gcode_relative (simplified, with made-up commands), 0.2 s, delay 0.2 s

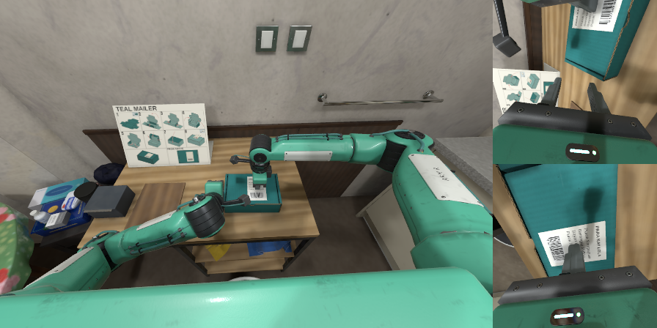R 511 -71 86, 0 0 -100, 100 -5 0, 0. L 454 72 152, 75 -4 -66, -66 4 -75, 50. Base. Camera 133 -4 647, 67 -4 -74, -5 -100 0

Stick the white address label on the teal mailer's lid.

T1 G91 G1 X-10.2 Y0.6 Z8.8
T2 G91 G1 X1.3 Y2.8 Z1.1 A-0.1 B0.4 C0.1 S50.0
